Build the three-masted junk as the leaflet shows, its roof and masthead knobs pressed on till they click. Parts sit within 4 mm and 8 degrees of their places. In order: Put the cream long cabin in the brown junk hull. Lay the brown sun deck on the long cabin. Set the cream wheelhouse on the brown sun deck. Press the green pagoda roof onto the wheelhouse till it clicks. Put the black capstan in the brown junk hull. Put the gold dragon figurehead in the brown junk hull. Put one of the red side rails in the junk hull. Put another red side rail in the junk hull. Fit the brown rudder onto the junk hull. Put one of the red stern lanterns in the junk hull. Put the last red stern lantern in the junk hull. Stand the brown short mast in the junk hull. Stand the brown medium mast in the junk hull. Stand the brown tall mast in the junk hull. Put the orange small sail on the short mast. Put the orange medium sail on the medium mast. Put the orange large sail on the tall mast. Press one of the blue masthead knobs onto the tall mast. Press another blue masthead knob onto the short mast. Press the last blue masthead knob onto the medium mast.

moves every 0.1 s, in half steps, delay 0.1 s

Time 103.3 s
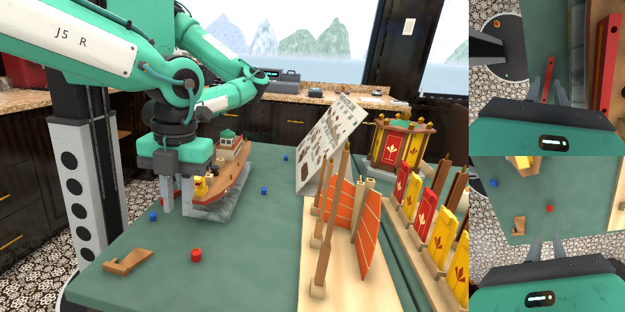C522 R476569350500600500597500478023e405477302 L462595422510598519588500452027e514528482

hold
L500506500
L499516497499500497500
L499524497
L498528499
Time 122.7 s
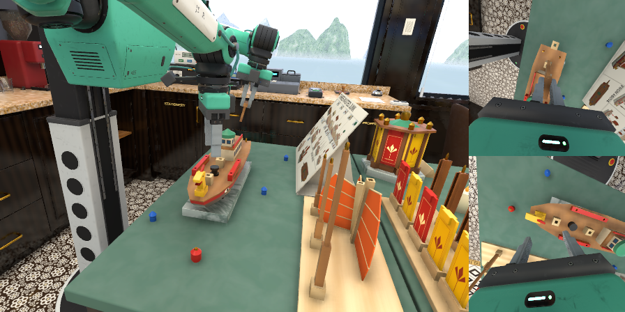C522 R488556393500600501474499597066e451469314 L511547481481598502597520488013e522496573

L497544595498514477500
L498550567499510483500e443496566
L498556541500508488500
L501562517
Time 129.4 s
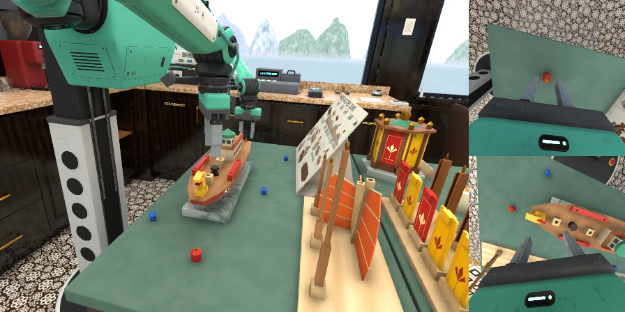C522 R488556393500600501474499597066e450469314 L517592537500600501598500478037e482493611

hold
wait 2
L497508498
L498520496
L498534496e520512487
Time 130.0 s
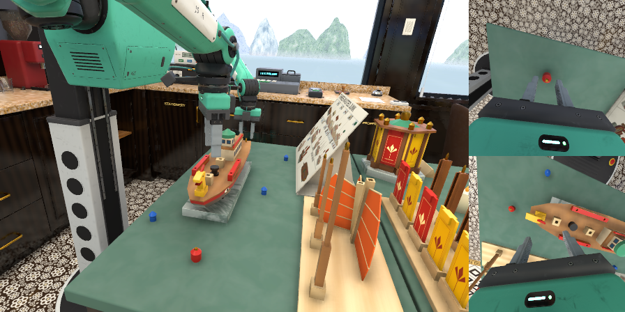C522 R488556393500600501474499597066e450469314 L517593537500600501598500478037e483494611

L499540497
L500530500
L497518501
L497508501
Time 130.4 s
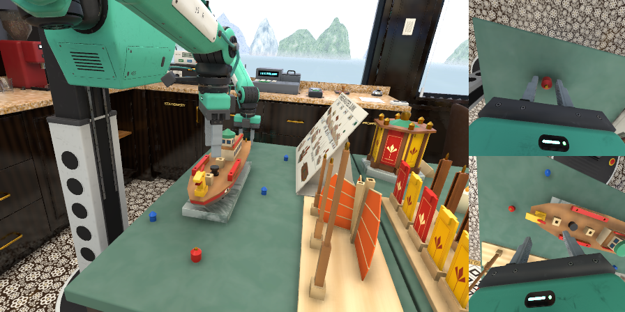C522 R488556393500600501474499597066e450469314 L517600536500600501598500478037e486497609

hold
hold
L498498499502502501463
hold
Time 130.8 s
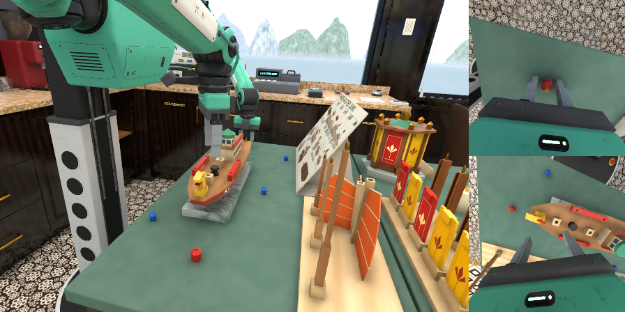C522 R488556393500600501474499597066e450469314 L517602537500600501598500478037e486497609

L498498499500500500500
hold
hold
hold
hold
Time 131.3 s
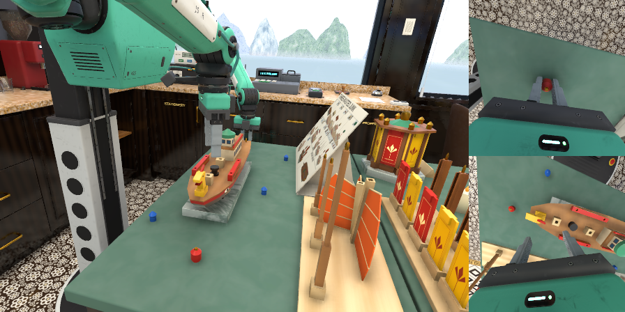C522 R488556393500600501474499597066e450469314 L517601536500600501598500478021e486497608

hold
L498488499
L498472499
L497450493
L496432481
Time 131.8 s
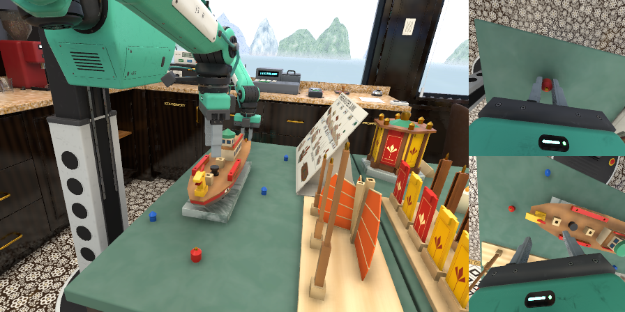C522 R488556393500600501474499597066e450469314 L517598536500600501598500478021e486496609

L494418456
L493414432
L494420411
L493430401500502500500
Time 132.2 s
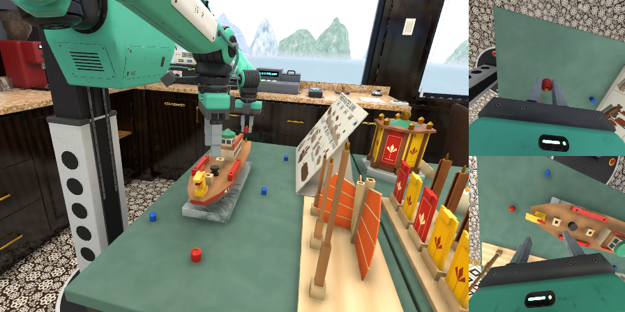C522 R488556393500600501474499597066e450469314 L516581525500600501598500478021e487494609

L491440393e583522434
L491450390e589522421
L491462393e587522413
L490474399e576526413
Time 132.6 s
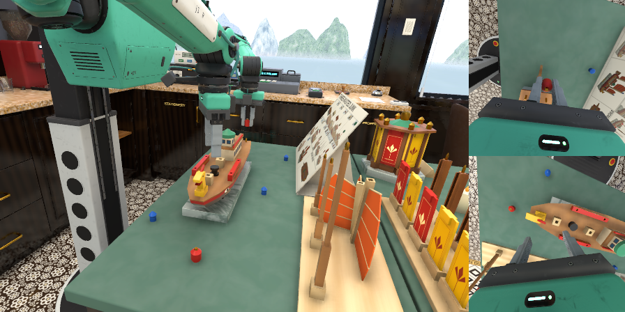C522 R488556393500600501474499597066e450469314 L515569503500600501597500477021e504498595

L493492418
L493506439498502499500
L495518466
L497522486
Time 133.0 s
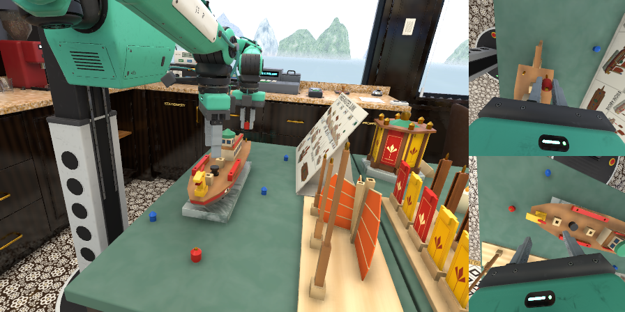C522 R488556393500600501474499597066e450469314 L514568487501600501597500476021e516504579

L497522498
L497516501
L499508502
hold
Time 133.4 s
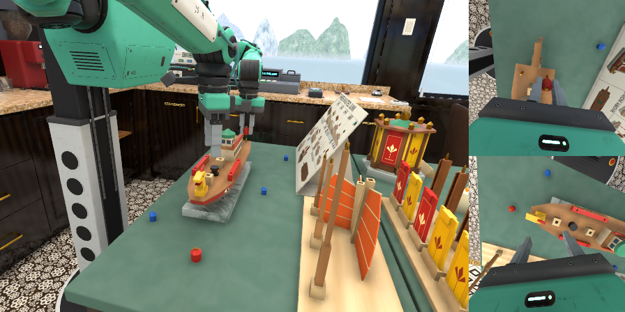C522 R488556393500600501474499597066e450469314 L514572486501600501597500476021e517507577

hold
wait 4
L499504502
L499510502501500503500
L499512502
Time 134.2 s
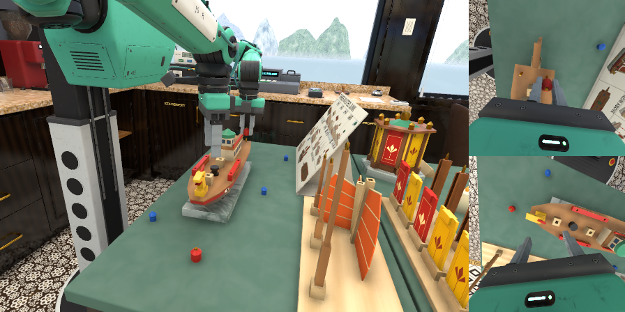C522 R488556393500600501474499597066e450469314 L514573486501600501597500476021e517507577

L499512502500500500500
L497514501
L497514501
L500514500
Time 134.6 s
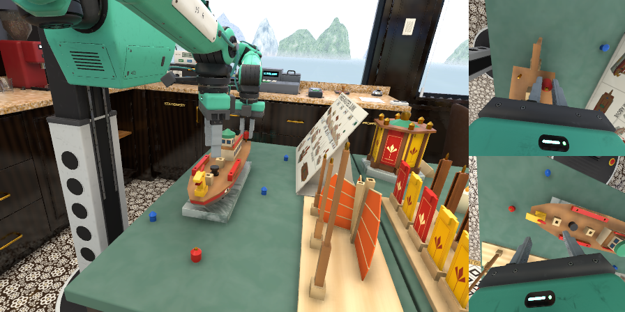C522 R488556393500600501474499597066e450469314 L514576486500600501597500476021e516508577

L499516502
L497514501
L497510501
hold
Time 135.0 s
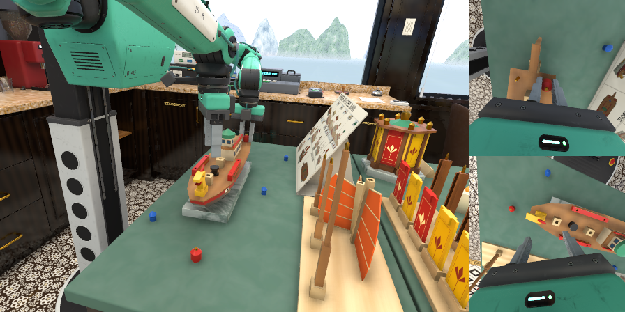C522 R488556393500600501474499597066e450469314 L514580486500600501597500476021e516510577

L499502502
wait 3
L499502502500500500512
hold
hold
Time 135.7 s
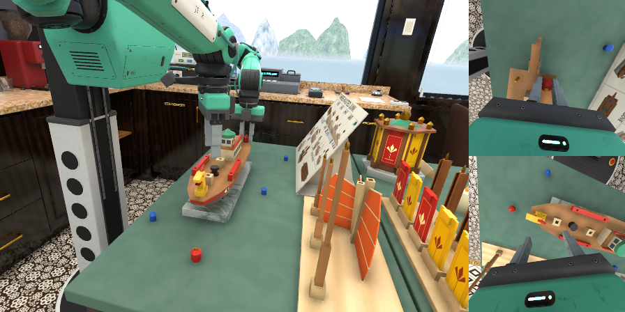C522 R488556393500600501474499597066e450469314 L514580486500600501597500476029e516510577

hold
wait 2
R496502491 L497488501
R495506478500500500471 L497476501
R491512454500498500500 L498456499
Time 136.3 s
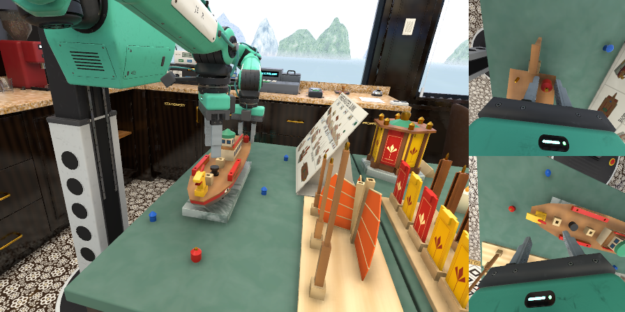C522 R488556392500600501474499597066e450469313 L514579486500600501597500476033e516510577

R489518434 L503444499
R486530413500496500500 L518446502
R483542402500496500500e414520472 L537460504
R485556403498496499500e422520477 L566474511e506470506
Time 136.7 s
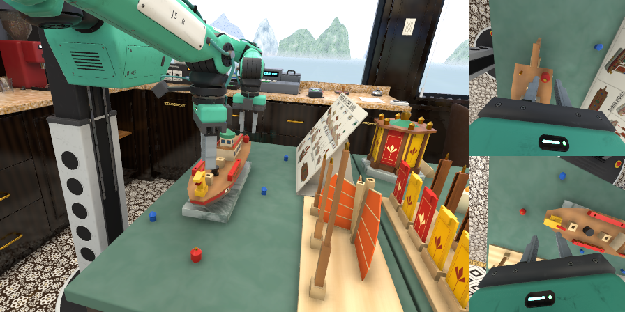C522 R486561379499600501472499596037e436472307 L515569486500600501597500476033e517505578

R488566413498496499500e441522485 L591484517
R491574438500496500500e474520493 L608492520
R494576464e498526499 L613502519e504492500
R496572483498498499500e511538502 L609506518e510494487
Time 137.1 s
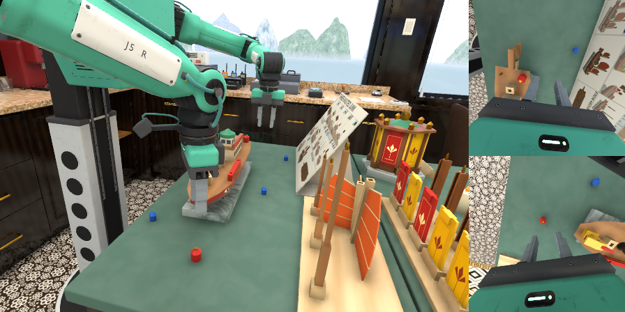C522 R484575360500600501470499595037e423477304 L534566489499600501597501476033e518500579

R498564496e512542503 L597506518
R497546501e517530506 L579506514
R497532501e518512504 L562506510
R499520502e516510505 L541504509
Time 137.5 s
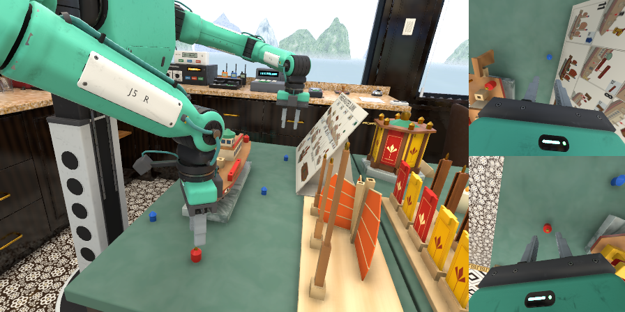C522 R483589358499600500469499595037e425484304 L555567492499600501597501476033e520499577

R499514502 L523502505
R498506503 L509500501
L502498501
hold
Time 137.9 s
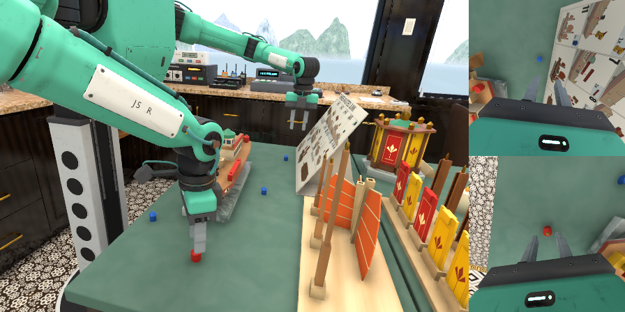C522 R483593358500600500469500595037e427486305 L562568493499600501597501476033e521499575

hold
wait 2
R494510501
R492522502
R493536500
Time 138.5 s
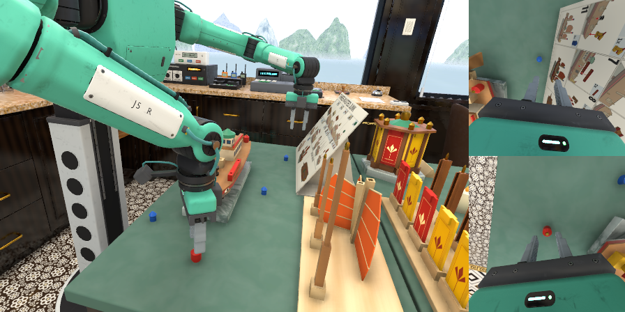C522 R483593358500600500469500595037e427486305 L562568493500600501597501476033e521499575

R496540500
R497532501
R499520502500500500500
hold
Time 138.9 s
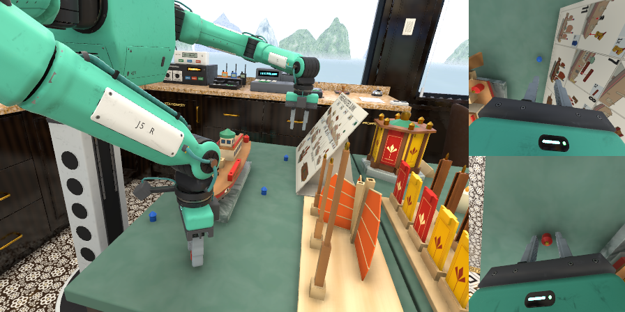C522 R482601358500600500469500595037e430489306 L562568493500600501597501476033e521499575

hold
R499498502500500500463
hold
hold
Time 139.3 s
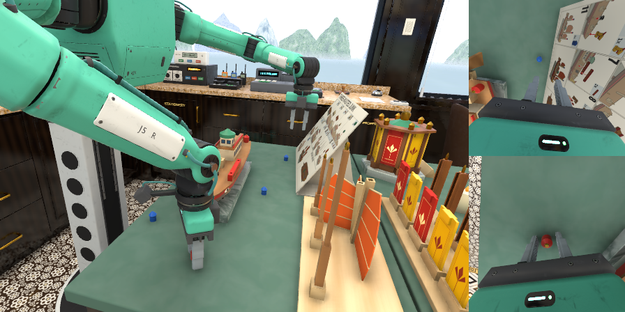C522 R482602359500600501469499595029e430490306 L562568493500600501597501476033e521499575

hold
hold
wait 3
R497486501
R497472501
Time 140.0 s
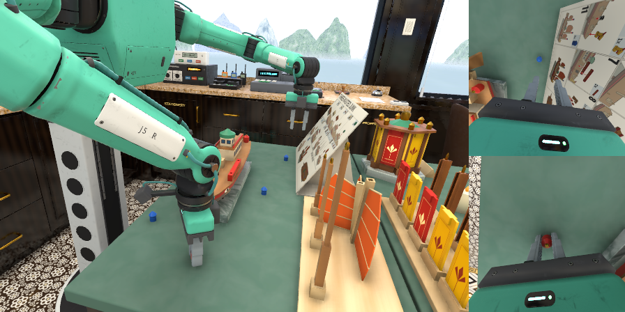C522 R482602359499600501469499595020e430490306 L562568493500600501597501476033e521499575

R499450502
R499430502
R499410502e470464491
R500398504e472458492
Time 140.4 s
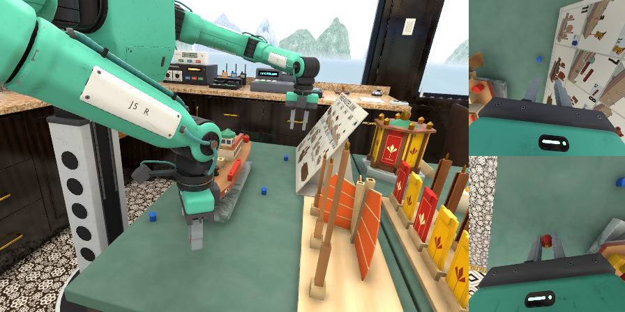C522 R482590359500600501469499595020e426486305 L562568493500600501597501476033e521499575

R500400519
R503410540
R507422568
R510430589
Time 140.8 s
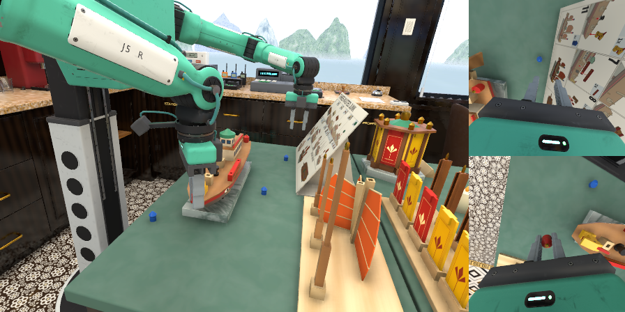C522 R483570364500600501469500595020e421479303 L562568493500600501597501476033e521499575

R513440605e596476527
R513452612e610476536
R512460613500502500500e617480547
R511466615
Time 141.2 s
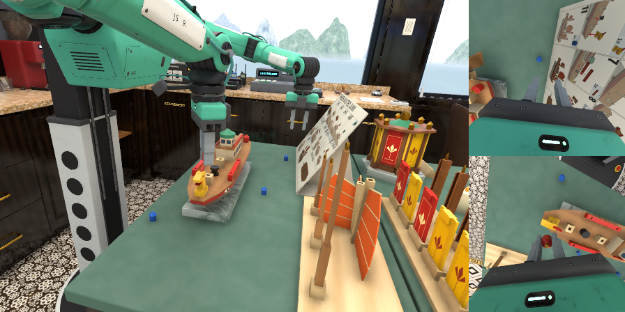C522 R486558386499600500469500595020e440474308 L562568493500600501597501476033e521499575

R511472618
R513478619
R513482619e613494592
R513486619e603496595
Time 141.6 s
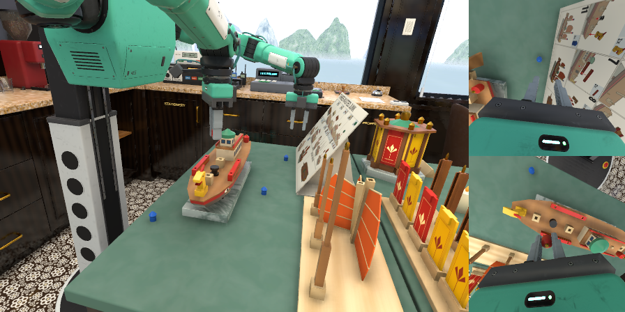C522 R489553412499600500470500595020e465472323 L562568493500600501597501476033e521499575

R513490619e595502601 L497498501
R513494619e585506605
R513498619e576508609
R513502619
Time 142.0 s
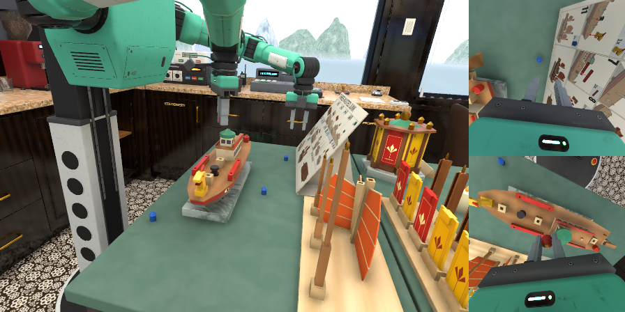C522 R493551438499600500470500595020e487471345 L562568493500600501597501476033e521499575

R513508619503502499500
R514514617
R513520614
R513526612e531528613
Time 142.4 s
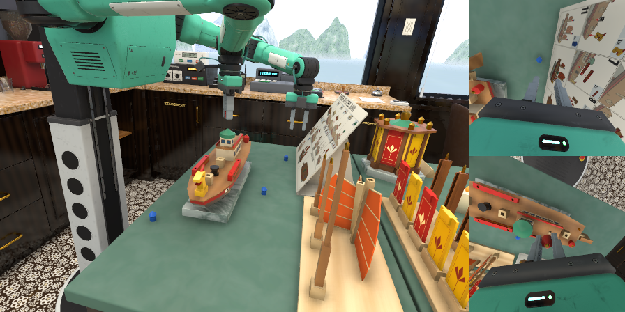C522 R496553464499600500471499596020e500475370 L562568494500600501597501476033e521499575

R511540603e520528607
R510548589e512536595
R507554561
R504554535
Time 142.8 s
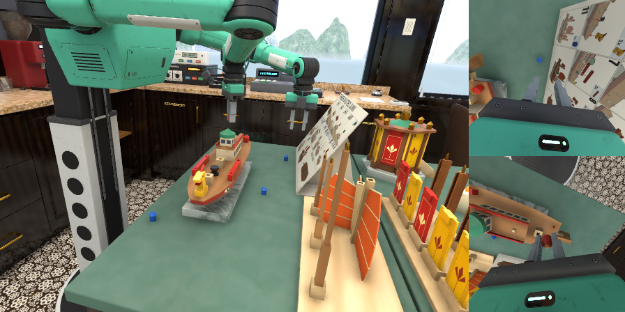C522 R499562485499600500471500596020e505482393 L562568494500600501597501476033e521499575

R500546514
R501532503
R501522498
R499516497
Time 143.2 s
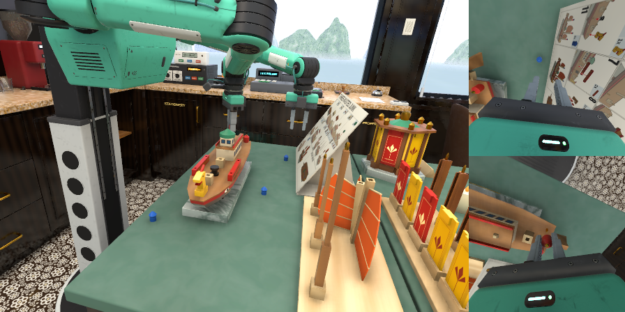C522 R499571489499600501471499596020e505488399 L562568493500600501597501476033e521499575

R497508498
hold
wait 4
R499498497
hold
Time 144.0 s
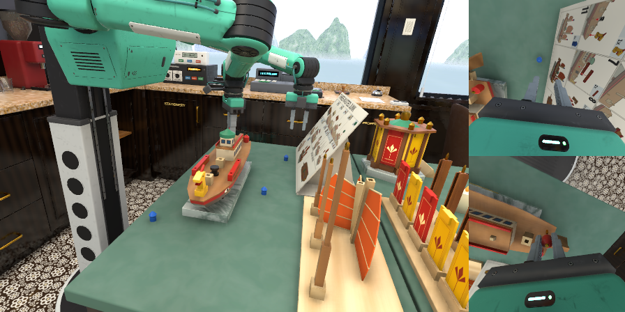C522 R499573489499600501471499596020e504490400 L562568494500600501597501476033e521499575

hold
R497498498
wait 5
R496502500
R493508500498500499500
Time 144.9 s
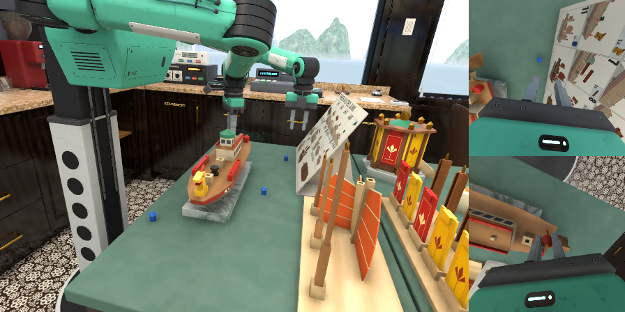C522 R500573488499600501471499596020e504490399 L562568494500600501597501476033e521499575

R490510501
R491512499
R494512499
R498514499
